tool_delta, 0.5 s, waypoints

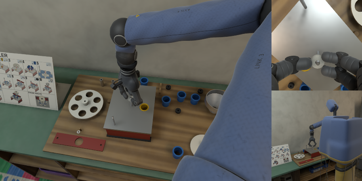R -53 736 520, 0 100 -3, -56 3 83, 17, tips 0 -20 158, 15 18 160, -15 20 160. Camera 907, -3 79 61, 100 4 0

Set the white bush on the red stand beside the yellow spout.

R499501542500499500485t500504498i500498499m500496498
